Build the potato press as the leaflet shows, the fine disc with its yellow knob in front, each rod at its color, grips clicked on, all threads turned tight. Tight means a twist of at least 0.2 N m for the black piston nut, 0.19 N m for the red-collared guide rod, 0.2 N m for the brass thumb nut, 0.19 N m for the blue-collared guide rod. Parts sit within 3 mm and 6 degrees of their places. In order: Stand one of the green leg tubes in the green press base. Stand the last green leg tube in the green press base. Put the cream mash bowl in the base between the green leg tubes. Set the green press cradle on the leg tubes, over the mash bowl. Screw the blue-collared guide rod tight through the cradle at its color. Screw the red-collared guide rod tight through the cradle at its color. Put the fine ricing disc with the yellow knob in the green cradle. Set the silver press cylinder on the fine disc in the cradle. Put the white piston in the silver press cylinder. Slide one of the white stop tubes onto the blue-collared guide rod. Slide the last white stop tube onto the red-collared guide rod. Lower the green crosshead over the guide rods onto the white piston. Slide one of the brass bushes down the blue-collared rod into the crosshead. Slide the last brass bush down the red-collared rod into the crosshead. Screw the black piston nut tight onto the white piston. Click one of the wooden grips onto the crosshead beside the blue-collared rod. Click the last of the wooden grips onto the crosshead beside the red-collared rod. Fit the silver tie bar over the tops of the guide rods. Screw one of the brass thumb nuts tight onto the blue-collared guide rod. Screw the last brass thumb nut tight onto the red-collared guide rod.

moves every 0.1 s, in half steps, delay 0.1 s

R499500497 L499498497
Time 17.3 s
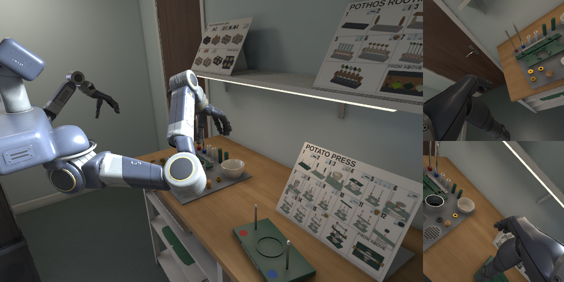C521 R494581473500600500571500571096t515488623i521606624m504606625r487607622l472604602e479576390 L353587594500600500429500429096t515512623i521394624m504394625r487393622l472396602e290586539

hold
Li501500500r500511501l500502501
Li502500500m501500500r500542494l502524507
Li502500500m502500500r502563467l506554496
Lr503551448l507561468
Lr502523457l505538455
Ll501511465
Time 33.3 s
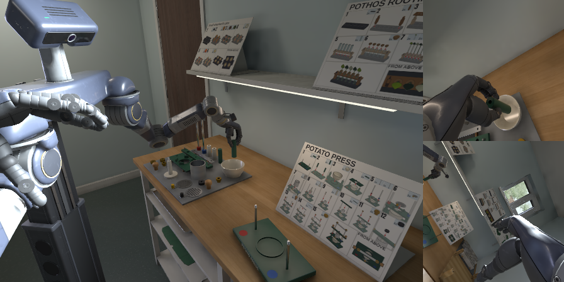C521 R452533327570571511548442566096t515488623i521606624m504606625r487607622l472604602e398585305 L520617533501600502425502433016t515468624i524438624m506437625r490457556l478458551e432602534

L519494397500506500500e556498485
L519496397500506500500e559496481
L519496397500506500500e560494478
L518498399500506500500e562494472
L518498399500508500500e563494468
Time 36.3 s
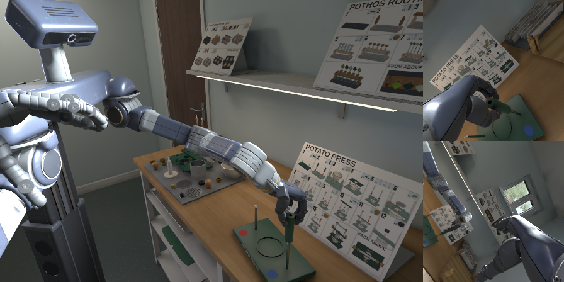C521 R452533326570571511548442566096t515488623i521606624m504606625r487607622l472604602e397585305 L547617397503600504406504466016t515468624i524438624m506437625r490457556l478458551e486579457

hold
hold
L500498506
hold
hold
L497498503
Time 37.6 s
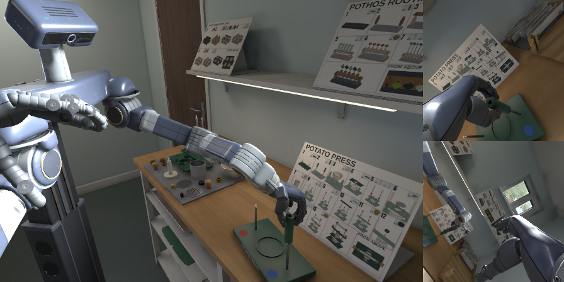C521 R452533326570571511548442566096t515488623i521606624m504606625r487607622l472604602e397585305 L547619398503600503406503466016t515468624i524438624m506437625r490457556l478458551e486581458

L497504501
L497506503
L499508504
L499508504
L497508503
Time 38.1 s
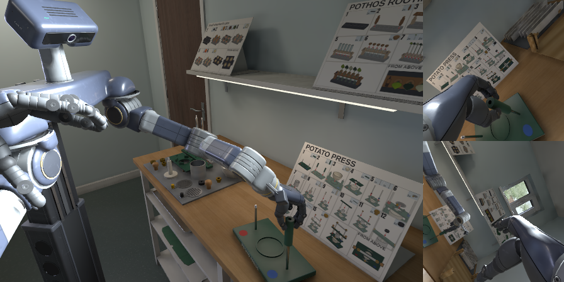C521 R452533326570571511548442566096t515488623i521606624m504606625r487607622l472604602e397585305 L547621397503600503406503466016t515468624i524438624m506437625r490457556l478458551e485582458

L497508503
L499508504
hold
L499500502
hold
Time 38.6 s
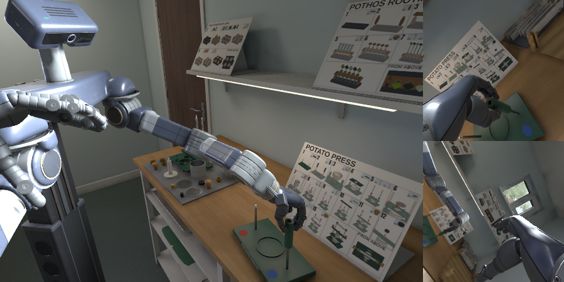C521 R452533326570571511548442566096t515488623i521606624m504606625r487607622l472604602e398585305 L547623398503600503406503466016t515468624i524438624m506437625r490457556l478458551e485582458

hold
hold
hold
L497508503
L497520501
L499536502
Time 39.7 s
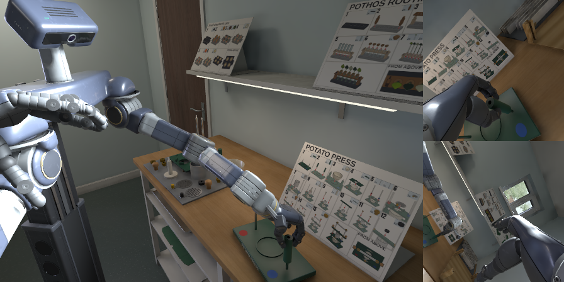C521 R452533326570571511548442566096t515488623i521606624m504606625r487607622l472604602e397585305 L547640397502600503406503466016t515468624i524438624m506437625r490457556l478458551e482588457

L499522502
L499514504
L497506503
hold
hold
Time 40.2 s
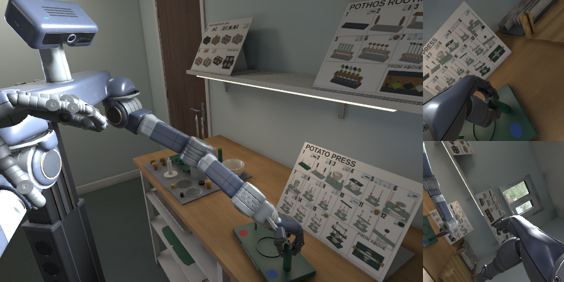C521 R452533326570571511548442566096t515488623i521606624m504606625r487607622l472604602e397585305 L547645397503600503406504466016t515468624i524438624m506437625r490457556l478458551e481590456

Lt500496499i499501500m500504499
Lt500499500i500501500m500501500
Lt500501500i500499500m500498500
Lt500503500i500497500m500497500
Lt500504500i500496500m500496500
Lt500507500i500493500m500494500r500501502l500501501
Li500495501r501504504l500500503
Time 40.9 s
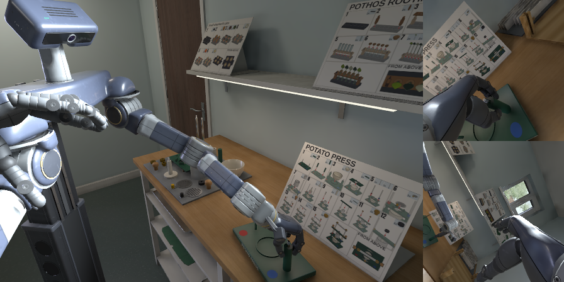C521 R452533326570571511548442566096t515488623i521606624m504606625r487607622l472604602e397585305 L547645397503600503406503466024t515472624i524434624m506433625r490457556l478458551e481590456

Lt500504500i500496501r500501505l500501503
Lt500502500r500501503l501502505
Li500499500r500499504l501501503
L498494506i500499500l500500503
L498486514r500499503l500500502
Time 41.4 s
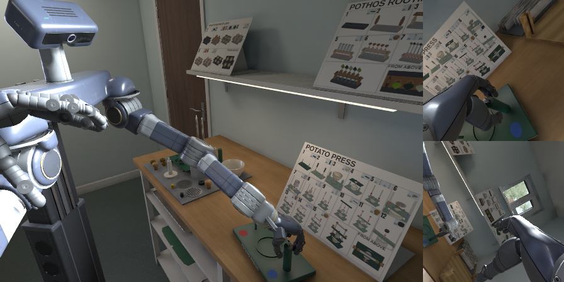C521 R452533326570571511548442566096t515488623i521606624m504606625r487607622l472604602e397585305 L547645397503600503406504466034t514477624i524429625m506429625r490459562l478460556e481590457

L494476532r500500502
L488470555l501500501
L484466575r500501501l501500501
L481466591499500502500r500501501e501516587
L480466599e495514591
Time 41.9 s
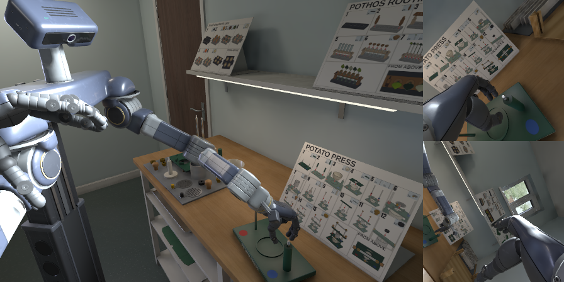C521 R452533326570571511548442566096t515488623i521606624m504606625r487607622l472604602e397585305 L545639408503600503406504466034t514478624i524429625m506429625r490459565l479460559e482593469

L479470603r500501501e486516588
L479472603t501501500i500499500m500499500e478516585
L479474603e473516582
L477476602499498502500e466514577
L477480602e461512575
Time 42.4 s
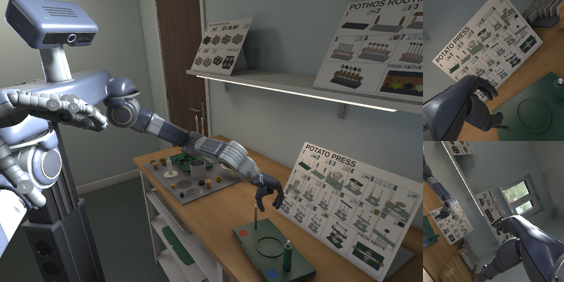C521 R452533326570571511548442566096t515488623i521606624m504606625r487607622l472604602e397585305 L539630438503600502406503466036t515478624i524428625m506428625r490460566l479460559e475598499

L476482604e455512574
L476482604e450512570
L476484604e447510565
L476486604e442510561
L476488604499500502500t500501500e438508555
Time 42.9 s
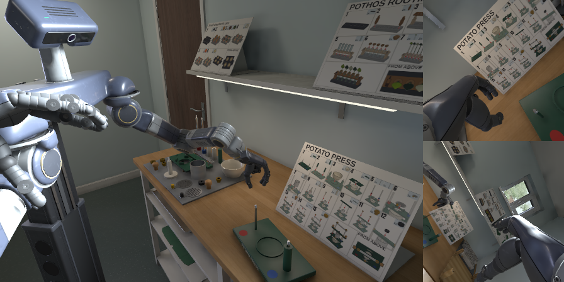C521 R452533326570571511548442566096t515488623i521606624m504606625r487607622l472604602e398585305 L533625467502600502406502465036t515478624i524428625m506428625r490460566l479460559e460602518

L475490603e433506550
L475492603e431506543
L475494603e431506538
L475496603i500499500m500499500e432504533
L473498603e432502526
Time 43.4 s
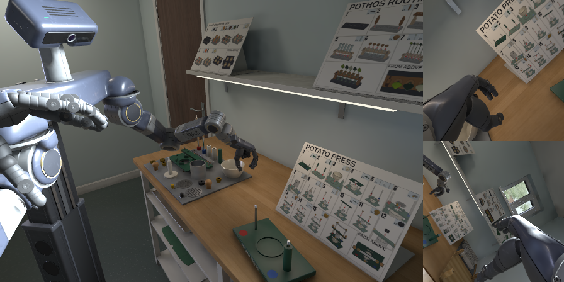C521 R452533326570571511548442566096t515488623i521606624m504606625r487607622l472604602e398585305 L526623496501600501406502465037t515479624i524428625m506428625r490460566l479460559e440604530

L473500603e434500521
L473502603e436500517
L473504603e441500512
L473508603499500502500e446498510
L471510602e451496507
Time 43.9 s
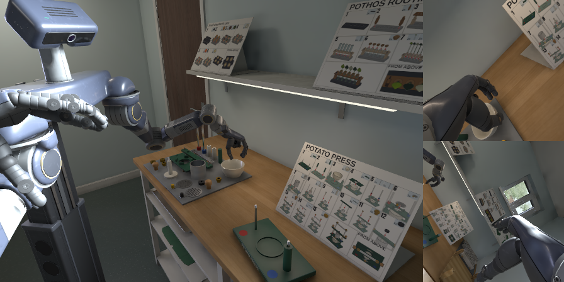C521 R452532327570571511548442566096t515488623i521606624m504606625r487607622l472604602e398585305 L519624524501600501406501465037t515479624i524427625m506427625r490460566l479460559e423604534

L471512602e456496507
L471514602t500501500m500499500e460494506
L471516600e467492504
L471518600498500499500e476494503
L471520600e492510491
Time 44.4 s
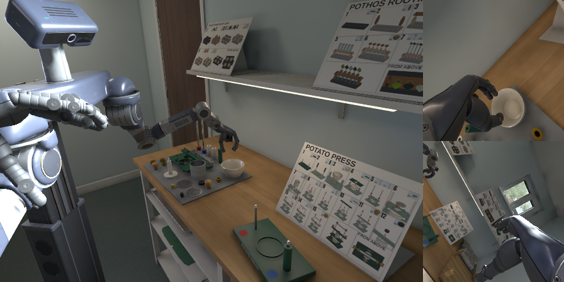C521 R452532327570571511548442566096t515488623i521606624m504606625r487607622l472604602e398585305 L512628552500600500406500466039t515480624i524427625m506426625r490460566l479460559e413602536

L471520600500502500500e510524482
L472522598e523524482
L472520592e527514488
L476516580e521498501
L481510563
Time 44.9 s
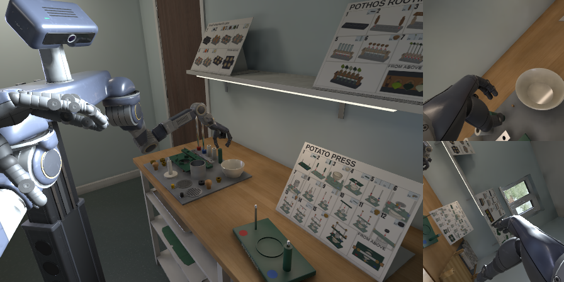C521 R452532327570571511548442566096t515488623i521606624m504606625r487607622l472604602e398585305 L505633577500600499406500467039t515480624i524427625m506426625r490460566l479460559e417606533

L486504542
L491500522
hold
hold
hold
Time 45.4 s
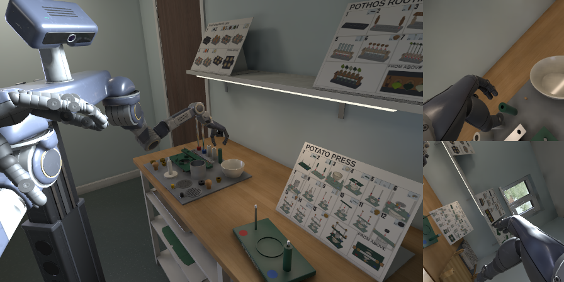C521 R452532327570571511548442566096t515488623i521606624m504606625r487607622l472604602e398585305 L502635587500600500406500467039t515480624i524427625m506426625r490460566l479460559e419604535

L498500499
hold
hold
L497500497
hold
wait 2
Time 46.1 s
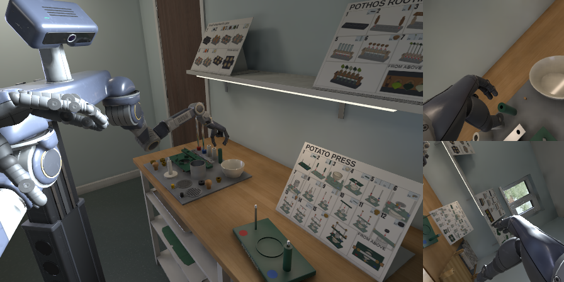C521 R452532327570571511548442566096t515488623i521606624m504606625r487607622l472604602e398585305 L502635587500600500406500466039t515480624i524427625m506426625r490460566l479460559e419604534

L498506499
L498516499
L498530499
L497540501
L497538501
L497530501
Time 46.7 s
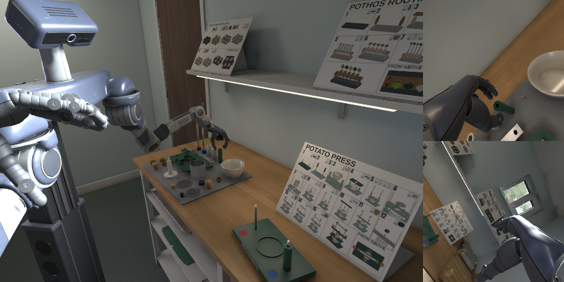C521 R452532327570571511548442566096t515488623i521606624m504606625r487607622l472604602e398585305 L502643587500600500406500467039t515480624i524427625m506426625r490460566l479460559e419607532

L498522499
L496518499
hold
hold
hold
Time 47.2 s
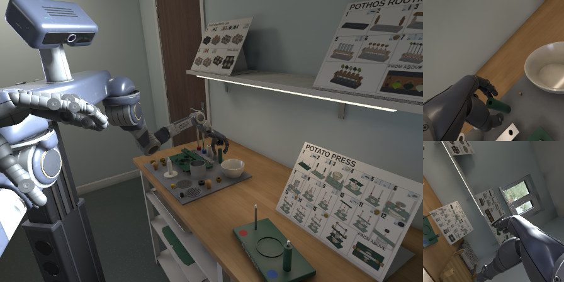C521 R452532327570571511548442566096t515488623i521606624m504606625r487607622l472604602e398585305 L502648587500600500406500466039t515480624i524427625m506426625r490460566l479460559e419608531

Lt500492501i500509500m500509500
Lt500489501i500512500m500512500
Lt500489500i500512500m500512500
Lt500495500i500506500m500506500
Lt500499499i500502499m500501499
Lt500495498i499503499m500501499r500500499
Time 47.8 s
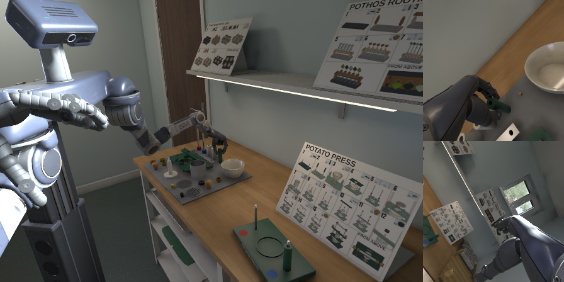C521 R452532327570571511548442566096t515488623i521606624m504606625r487607622l472604602e398585305 L502648587500600500406500466018t515471625i524438626m506438626r490460566l479460559e419608531

Lt501490497i499504498m500503498r500500497l500500498
Lt501488496i499506498m500504498
L498496499t501489497r500500497l501500497
L498488499m500505498r500500497
L498478499r500500497l501499498
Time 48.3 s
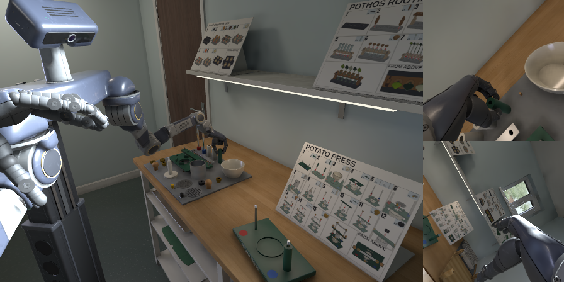C521 R452532327570571511548442566096t515488623i521606624m504606625r487607622l472604602e398585305 L502647587500600500406500467016t515469624i524438625m506438625r490460563l479460556e419608531

L498468499r500500497l500500498
L498468499r500500497l500500498e496486513
L498474499
L497484501r500499498l500499498
hold
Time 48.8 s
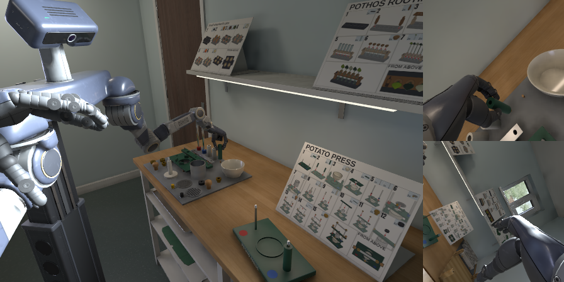C521 R452532327570571511548442566096t515488623i521606624m504606625r487607622l472604602e398585305 L502640587500600500406500466016t515469624i524438625m506438625r491460559l479460553e418605533

hold
Lr499499499l500499499
hold
L497492497
L498484493r500499499l500500499
L502472480
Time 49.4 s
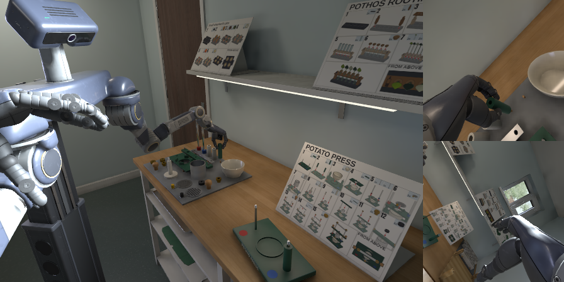C521 R452532327570571511548442566096t515488623i521606624m504606625r487607622l472604602e398585305 L502640587500600500406500467016t515469624i524438625m506438625r490459557l478458552e418605533

L507462460
L512458437i499507498r500498499e503516484
L514458418e513526475
L517462409500502500500
L518466405
